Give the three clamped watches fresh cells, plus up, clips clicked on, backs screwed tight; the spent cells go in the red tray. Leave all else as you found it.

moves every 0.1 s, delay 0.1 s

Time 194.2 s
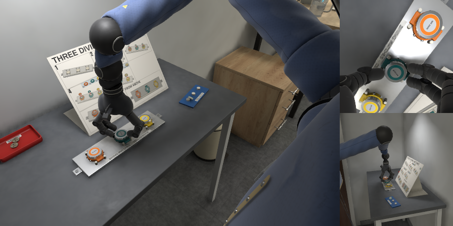C540 R455650396500600499403500522044t500465659i515531661m485532660e536529459

R500498498500476500500e500495498
R500498498500464500500
R500499499500456500500
R500499499500452500500e500493497
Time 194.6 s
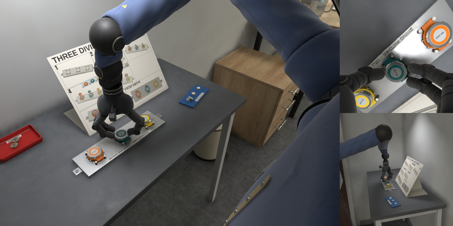C540 R455649396500600500402500482043t500466659i515532661m485532660e536526458

R500498499500451500500
R500498499501452500500e500491496
R500499499501452500500
R500499499500452500500e500491496
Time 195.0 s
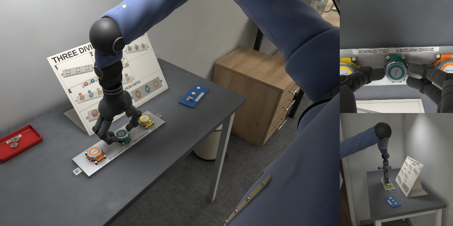C540 R455649396500600500438500422043t500466659i515532661m485532660e536522456

R500499499500452500500
R500499498500452500500
R500499498500452500500e500491496
R500499499501452500500
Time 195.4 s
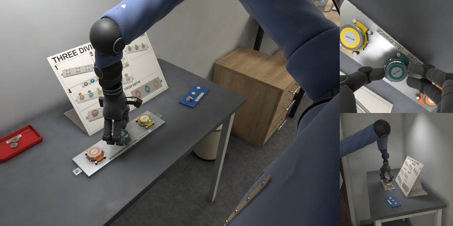C540 R455650396500600500505500400043t500466659i515532661m485532660e535518454

R500498498501452501500
R501499499500452500500e501492496
R501498499500452500500
R500498498500451500500e500490495
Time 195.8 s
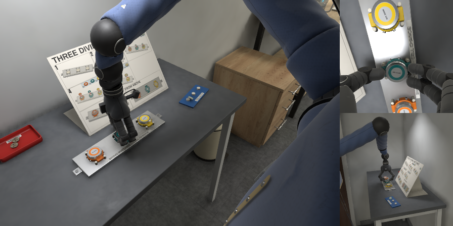C540 R455650396500600500569500428043t500466659i515532661m485532660e535513451

R500499498500452500500
R499499499500451500500e500491495
R500499499500452500500
R500498499500452501500e500491494
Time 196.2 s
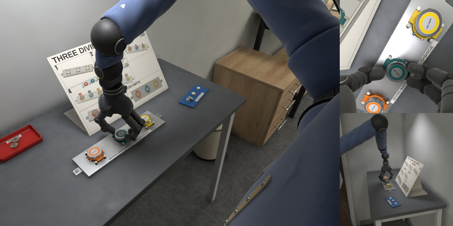C540 R455650396500600500600500492043t500466659i515532661m485532660e534509448

R500498499500452501500
R500499499500452500500
R501499498501453500500e498491493
R500499498501465500500
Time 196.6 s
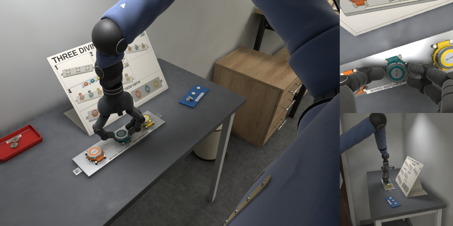C540 R455650396500600500581500559043t500466659i515532661m485532660e534504445

R500499498500476500500
R500499499500488500500
hold
hold
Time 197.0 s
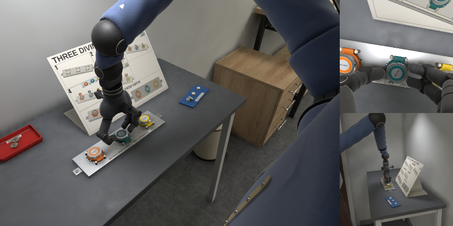C540 R455649396500600500559500580043t500466659i515532661m485532660e534503444

hold
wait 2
R501499498
hold
hold
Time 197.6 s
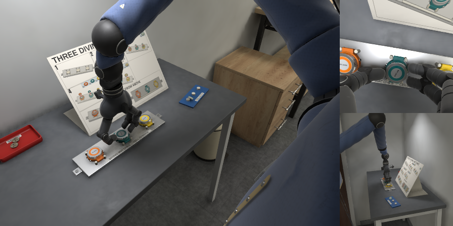C540 R456650396500600500560500580043t500466659i515532661m485532660e534503444

R500499498
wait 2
Rt500506500i500494500m500495500
hold
Rm500495500
Rt500500499i500499499m500499500
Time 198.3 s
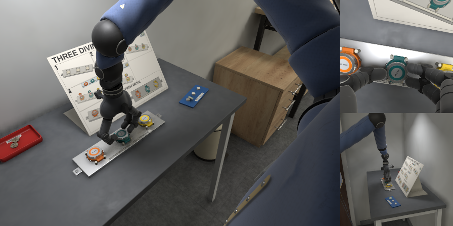C540 R456650396500600500560500580037t500469659i515528661m485529661e534503444

Rt500502498i500496498m500497499
Rt500505497i500494497m500495498
Rt500508497i500493497m500494497
hold
R500499499500506500500i500492497m500493497
R500499499500518500500e502505504
R500499499500531500500
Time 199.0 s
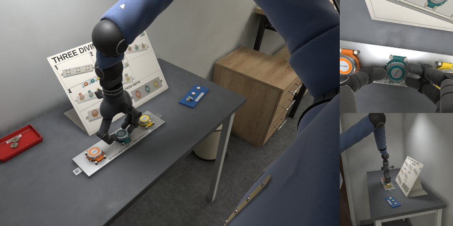C540 R456650396500600500569500573037t500469659i515528661m485528660e534504445

R500499498500542500500e501510508
R500499498500548500500
R500499498500549500500e501512508
R500499498500548500500
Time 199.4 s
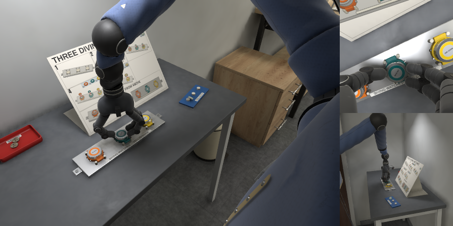C540 R456650396499600500599501515037t500469659i515528661m485528660e535508448

R500499498500549500500
R500499498500550500500e500512507
R500499498500550499500
R500499498500550499500e500512507
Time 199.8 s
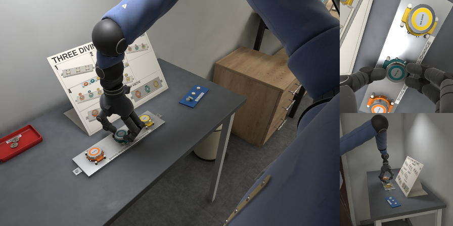C540 R456650396500600500583500445037t500469659i515528661m485528660e535512451

R500499498500550500500
R500499498500550500500e501512507
R499499498499550500500
R499499498499548500500e502512507
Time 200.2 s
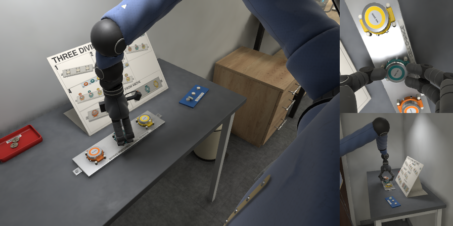C540 R456650396500600500524500403037t500469659i515528661m485528660e535517453

R499499498500549500500
R499499498500548500500e501511506
R499498499499547500500
R499498499499547500500e502512506
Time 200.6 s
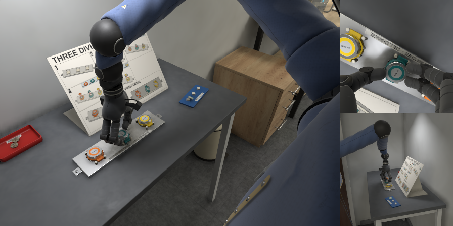C540 R456650396500600500455500411037t500468659i515528661m485528660e536521455

R499499499500548500500
R499499499500549500500e502511506
R499498499500548500500
R500499499500545500500
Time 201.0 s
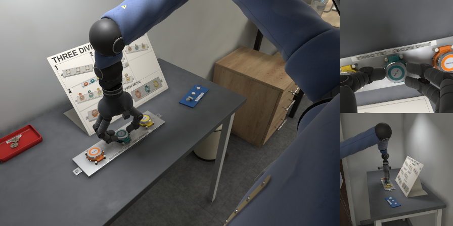C540 R456650396501600500407501463037t500468659i515528661m485528660e535525457

R500499499500538501500e503509505
R500498499500531501500
R500498499500524500500
R499499499500518500500
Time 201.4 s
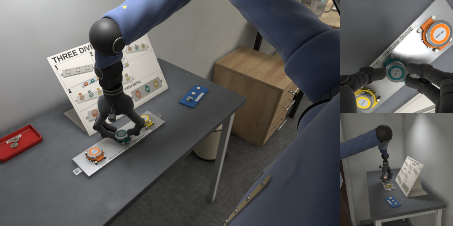C540 R456650396501600500400501509037t500468659i515528661m485528660e536528458

R500499499500513500500
R500499499500510501500
hold
hold
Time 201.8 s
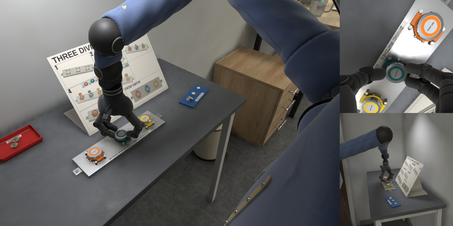C540 R455650395500600500403500523037t500468659i515527661m485529660e536529459

R500499500500501500500t500508497i500495498m500494498
Rt500504499i500498499m500497499
Rt500499500i500501500m500501500
Rt500498500i500502500m500502500
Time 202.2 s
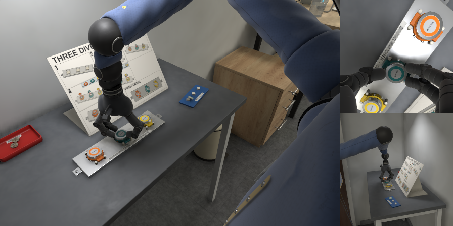C540 R455650395500600500403500524037t500468659i515527661m485528660e536529459

R500499500t500496500i500503500m500504500
Rt500495500i500505500m500505500
Ri500506500m500504500
Rt500499500
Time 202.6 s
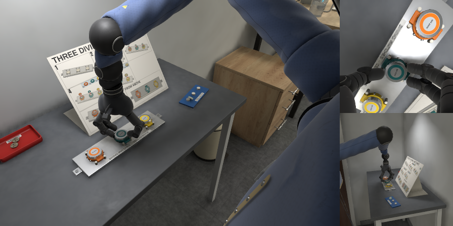C540 R455650396500600500403500524046t500464659i515532661m485533660e536530459

hold
Ri500501499
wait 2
R500496499
R500493498e502495499
R498489496e501491497
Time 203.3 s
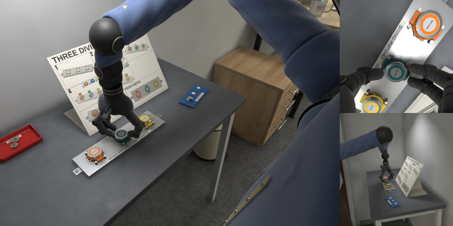C540 R455649396500600500403500524047t500464659i515534660m485534660e536528459

R495486493e497482491
R489486487e490475484
R483489479500501500500e481482482
R474494470e469496481
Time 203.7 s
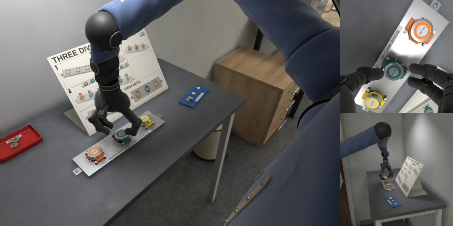C540 R452644392500600500403500524047t500464659i515534660m485534660e531520453

R469498466e463502479
R471501467500501500500e465504480
R478503473e472505483
R486505481
